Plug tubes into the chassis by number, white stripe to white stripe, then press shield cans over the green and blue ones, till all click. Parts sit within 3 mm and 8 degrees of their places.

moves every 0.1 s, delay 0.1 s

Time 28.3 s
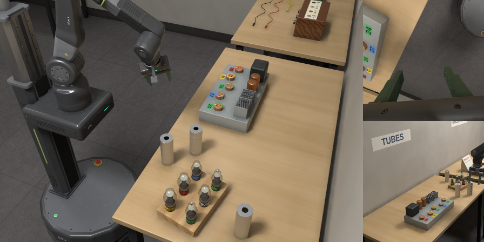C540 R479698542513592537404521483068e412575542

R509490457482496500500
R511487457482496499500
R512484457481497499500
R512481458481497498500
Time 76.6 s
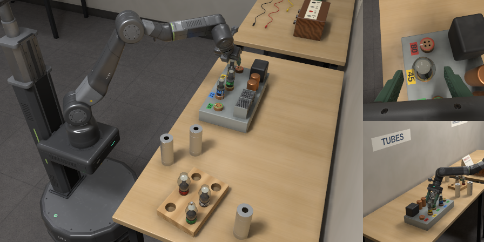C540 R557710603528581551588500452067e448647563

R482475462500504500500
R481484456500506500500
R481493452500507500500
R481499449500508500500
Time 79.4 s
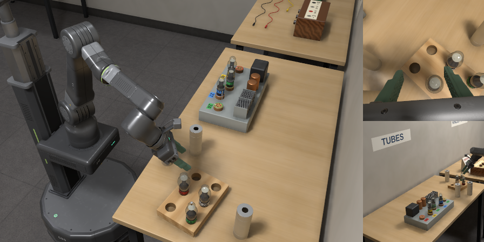C540 R503710446561578512519501402067e416635513

R482504450500509500500
R484507454500508499500
R487510462499507499500
R492512474499505500500
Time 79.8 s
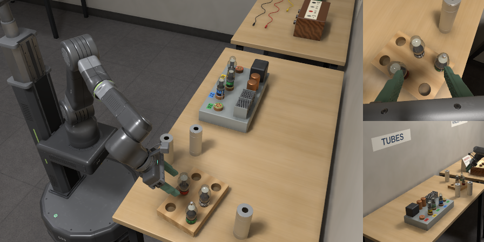C540 R495712423563578504506501400067e418640501

R497511485500503500500
R499510493500502500500
R500506498
hold
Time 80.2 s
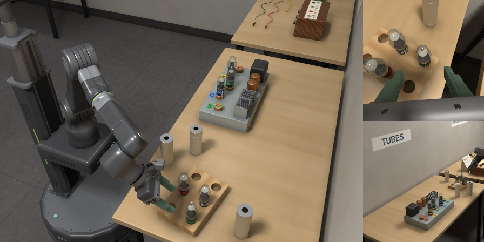C540 R493718414563578501501501400067e419643495

R500500502
hold
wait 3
R500498502
hold
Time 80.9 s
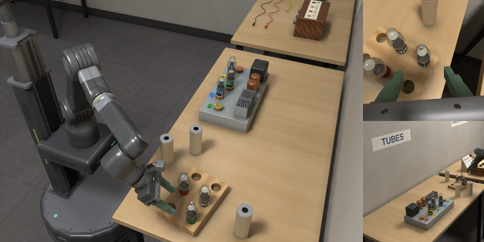C540 R494719414563578500500500400067e419644495

hold
hold
R504504502
R510510502
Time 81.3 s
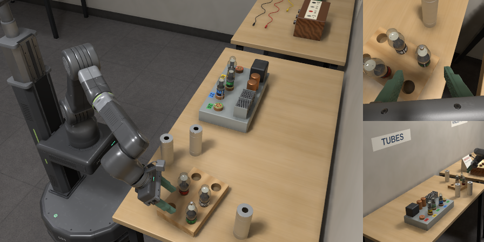C540 R494719414563578500500500400067e419644495

R516516501
R520519501
R521520501
R519518501
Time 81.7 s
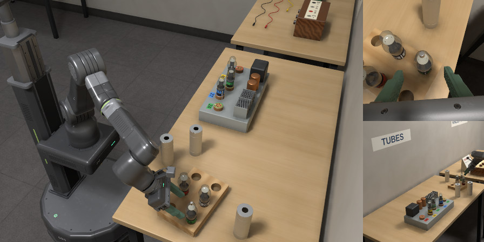C540 R502727415563578501501500400067e424647493

R515515502
R512511501
R508507501
R505504501
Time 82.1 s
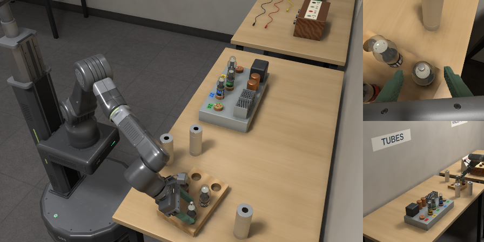C540 R508733415563578501500500400067e429651490

hold
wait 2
R500499501500500500460
R500499501500500500460
R500499502499500500460
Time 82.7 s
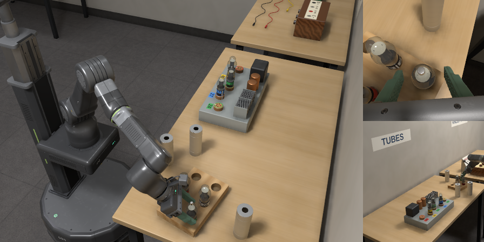C540 R509734415563578501500500400067e430652490

hold
R499499501500500500460
R499499501500500500460
R499499501500500500490
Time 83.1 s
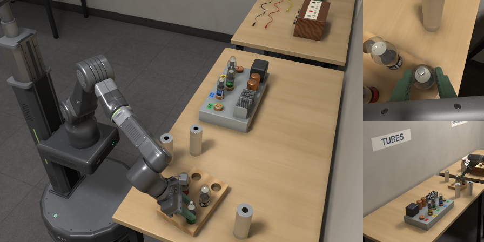C540 R509734415563578500500500400037e430652490

R500499501500500500490
R500495501500500500490
R500486501
R499473501
R499462501
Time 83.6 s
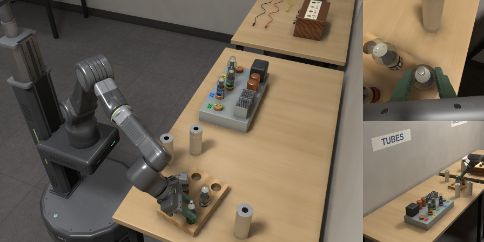C540 R509732415563578500500500400037e429651491

R500453502
R500448502
R502448508500501500500
R507452519500502499500
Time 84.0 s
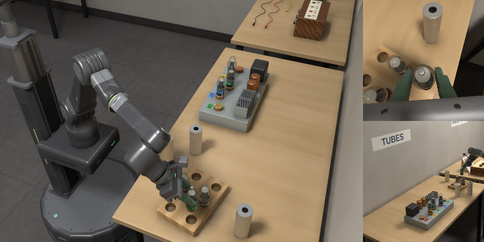C540 R509712415563578500500500400037e427647495

R513463532500503499500
R517479542500504500500
R519492548500505500500
R519499550500506500500
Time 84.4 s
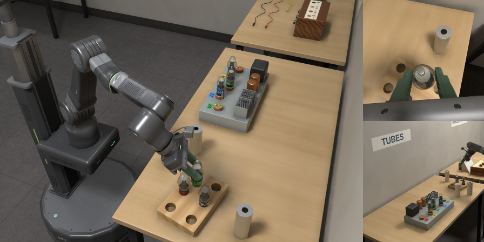C540 R514697427563578497496500400037e424640506

R519503551500506500500
R518505551500505500500
R517505551500505500500
R517504551500505500500
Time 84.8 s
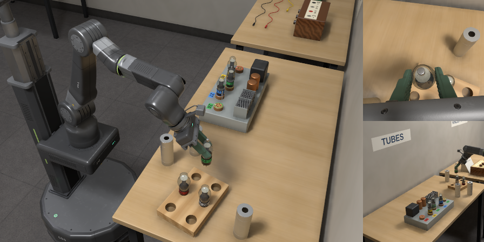C540 R524698453562578491486500401037e421633523

R516504551500505500500
R515504551500505500500
R514504551500505500500
R512504552500505500500
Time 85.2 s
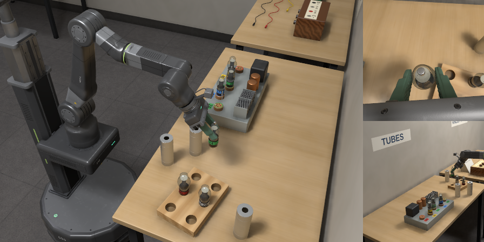C540 R530700472561578486479500402037e419631531

R511505553500505499500
R510504552500505499500
R509504552501505500500
R508505553501506500500
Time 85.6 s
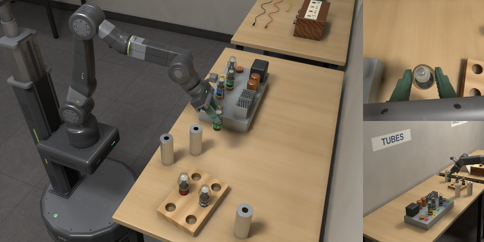C540 R535702496560577481471499404037e418630539

R506504553500506500500
R505504553500505500500
R505504552501505499500
R505505552501505499500
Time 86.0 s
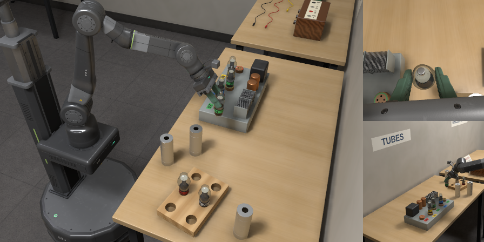C540 R538705520558578476463499407037e418630547

R504505551500505500500
R504504548500504500500
R504505538501503500500
R502510523501502500500
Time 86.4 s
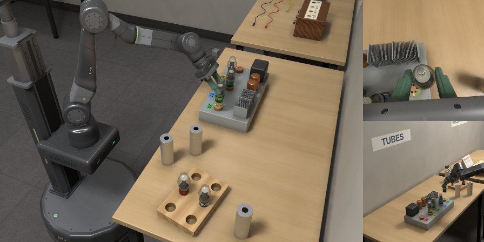C540 R540707542557577471456499410037e421631554

R500512510
R499510503
R499507500
R499502499
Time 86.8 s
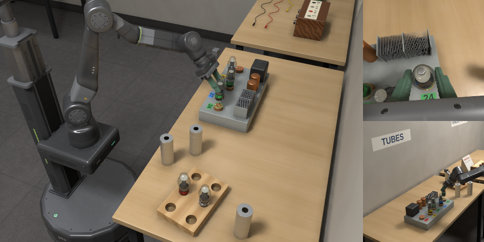C540 R541712549556578471454500411037e424633556

R499499499500501500500
hold
hold
R499500499
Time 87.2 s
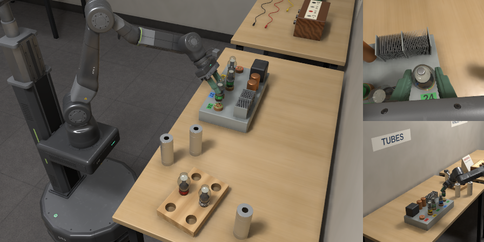C540 R541713549556578470453500412037e424633556

R499503499
R499505498500501500500
R499505498500502500500
R499504499
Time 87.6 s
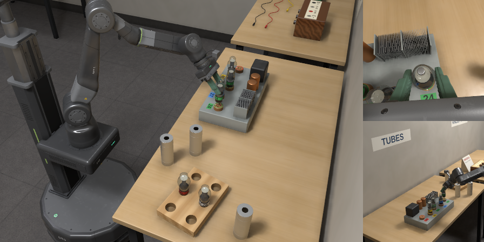C540 R541714549555578470453500412037e425633557

R499504500
R499505500
R499505500
R499504499
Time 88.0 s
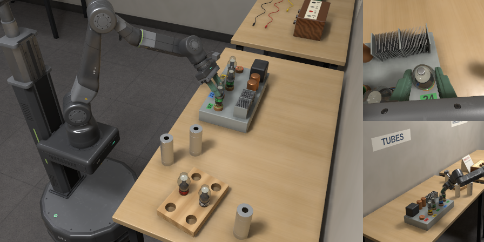C540 R541716549555578469452500412037e426634557

R499504499
R499505500
R499506500
R499508500
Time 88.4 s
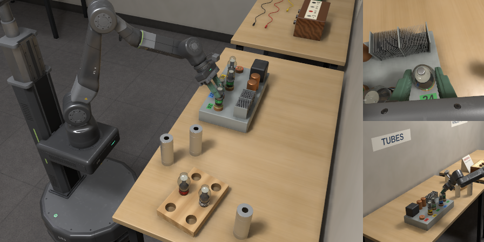C540 R541718549555577469452500412037e427634557

R499507499501500500500
R500509499
R500510499
R501512499
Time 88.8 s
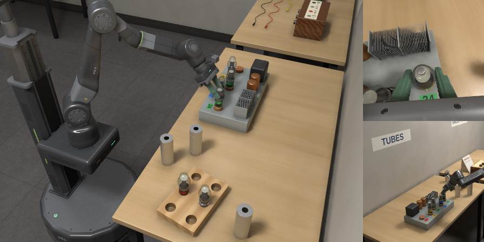C540 R541719549556577470452500412037e427634557

R501514499
R500512499
hold
R500509500
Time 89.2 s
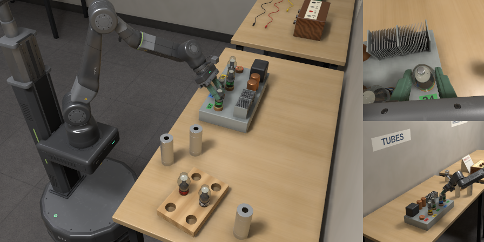C540 R541720548557576470452501412037e428634557

R500507500
R500504500
R499502500
R499499500
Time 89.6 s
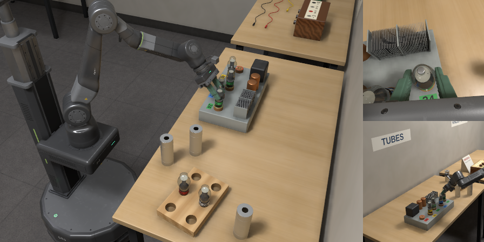C540 R541720548556577470452501412037e427634557

R499498500
hold
hold
R499498500500500500531
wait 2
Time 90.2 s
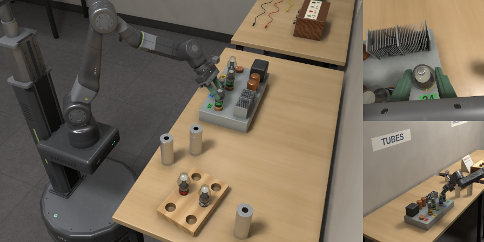C540 R541720548555578470452500412037e427634557

hold
hold
hold
R497496501
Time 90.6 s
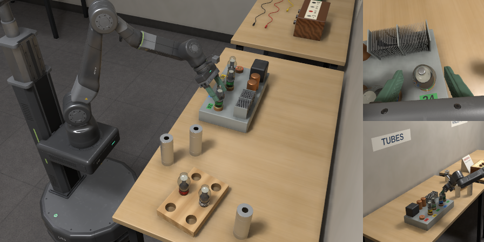C540 R541720549555578470452500412068e427634557

R492490503
R485482504
R478475503
R473472495500499500500
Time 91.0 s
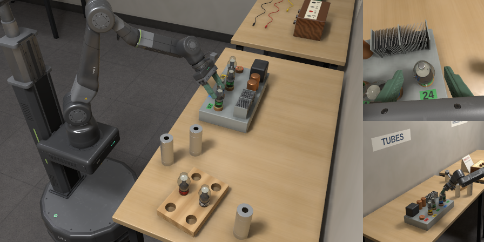C540 R538716550555578470452500412068e423632557

R470478480499497500500
R471487466499496500500
R475495458500496500500
R478500454500496500500
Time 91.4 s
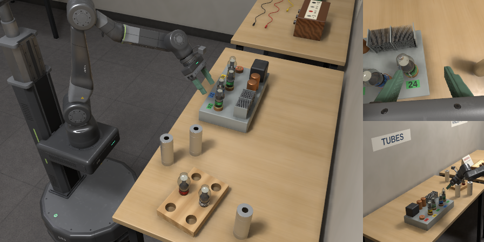C540 R526706542557577471456500410068e408628551

R479502452500496499500
R479502452500497499500
R479502453499497500500
R479502453499496500500
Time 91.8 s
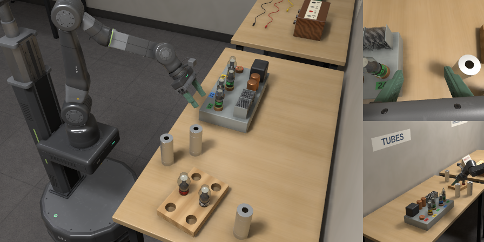C540 R517707521559577475461501408068e399626546

R479502453500496500500
R479502453500496500500
R480502453499496500500
R480502453499496500500
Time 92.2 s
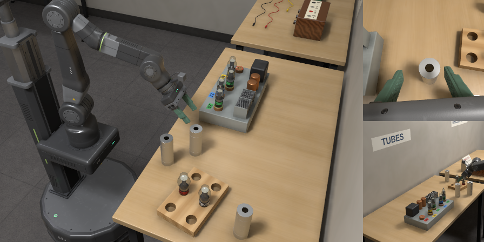C540 R507708497561576480468501405068e394625543

R479502453499496500500
R479502453499496500500
R479503453499496500500
R480503453499496500500
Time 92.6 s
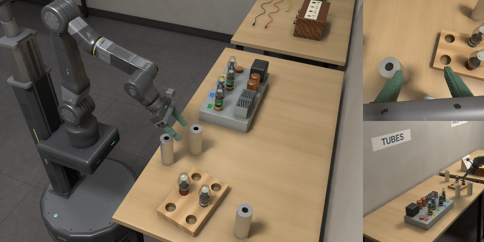C540 R499709479563576483473500404068e396626541

R480503453500496500500
R481504455500496500500
R483507459499497500500
R487509466499497500500
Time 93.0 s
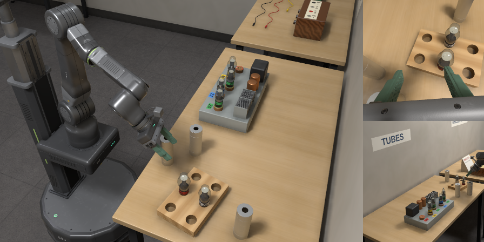C540 R491711457564575487480501402068e401627532

R492511477
R496511487
R499509494
R501506498
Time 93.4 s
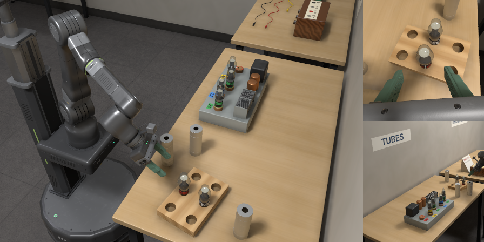C540 R487716446565575488482500402068e405629524

R500503501500500500500
hold
hold
R500499501
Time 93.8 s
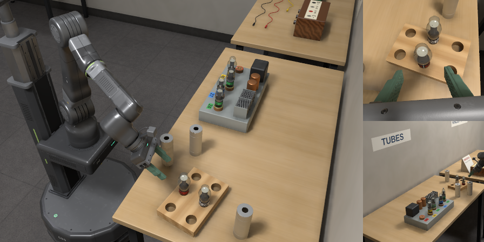C540 R487717445565575488482500402068e406629523

R502501500
R507506499
R513512499
R519517498
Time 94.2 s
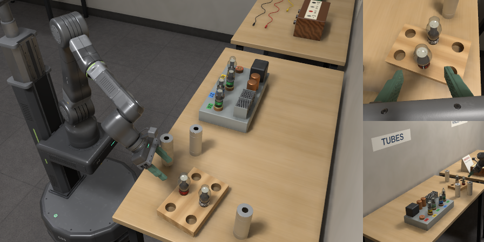C540 R489719445565575488482500402068e407630522

R522520497
R521519496
R518516497
R513513498
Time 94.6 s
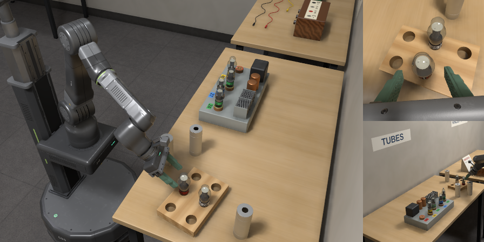C540 R498727444565575489482500402068e415633516

R509509499
R507505500
R504503500
R501501501
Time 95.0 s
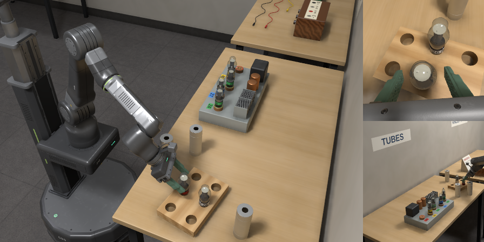C540 R503732443565575488482500402068e419636513

hold
R499499501
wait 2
R500499501500499500460
R500499501500499500460
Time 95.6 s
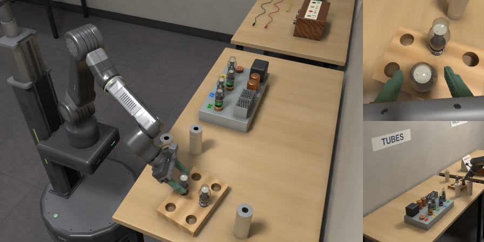C540 R503732443565575488482500402068e420636513

R499499501500500500460
R499499501
R499499501500500500460
R500499501500500500490
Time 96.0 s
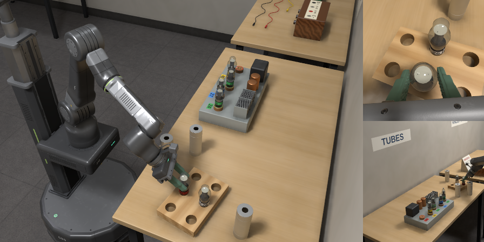C540 R503732443565575489483500401044e420636513

R500498501500500500490
R499491501500500500490
R499482501
R500470502
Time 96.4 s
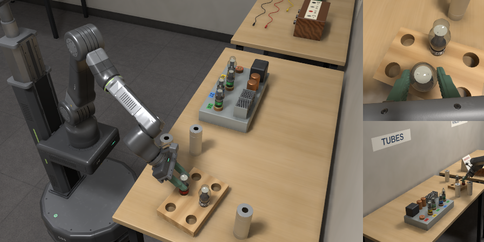C540 R504731443565576489483500401044e419636513

R502461504
R506456510
R512454516
R519459525500501500500
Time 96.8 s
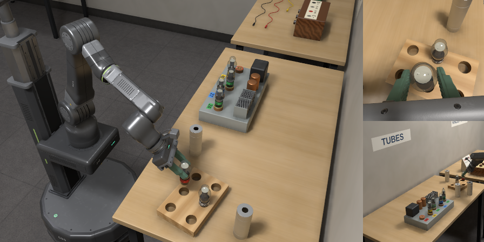C540 R505715445565576489483500401044e415633519

R524467532
R528475537
R530481539500501499500
R532488541
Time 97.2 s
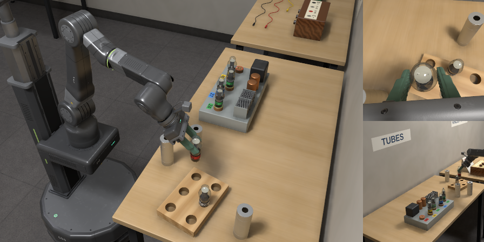C540 R515700458564576488482500402044e413630527

R532493542
R532495541500501500500
R532495541
R531495542500501499500
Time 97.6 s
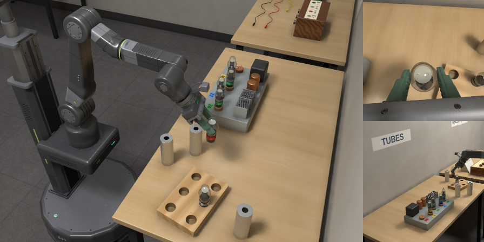C540 R529697476564576487480500402044e416630533

R530495543
R529495544
R529496544500501500500
R528495544
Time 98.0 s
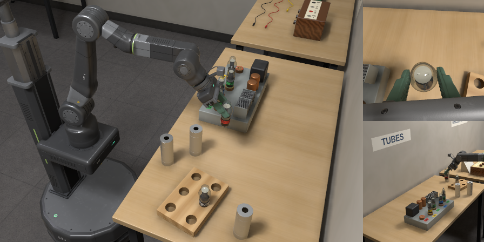C540 R543695495564575486479500402044e422631538

R526495545
R524495545500501499500
R523494546
R521494548500501500500
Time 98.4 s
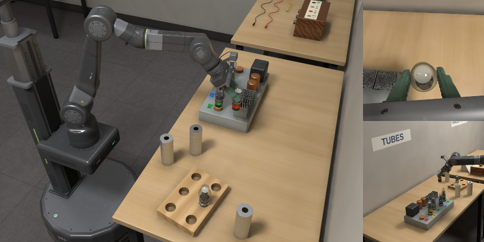C540 R555693515564575485477500403044e429634544

R520494548
R519495548
R517495549500501499500
R514494550
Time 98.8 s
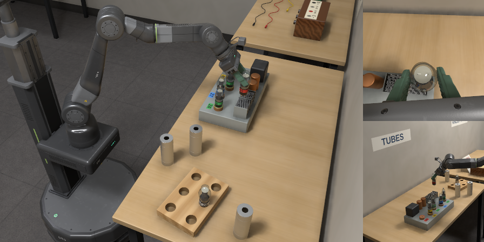C540 R564691537563576484476499403044e436638552

R512494550500501500500
R510494550
R508495551501501500500
R505494551
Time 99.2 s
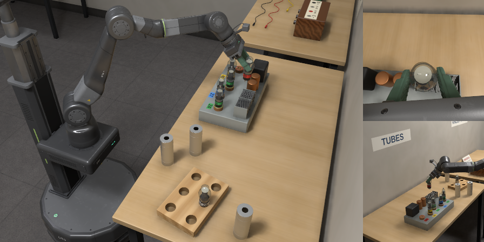C540 R570689560563576482474499403044e442642561

R502494551500501499500
R501494551
R501494552500501500500
R501495552
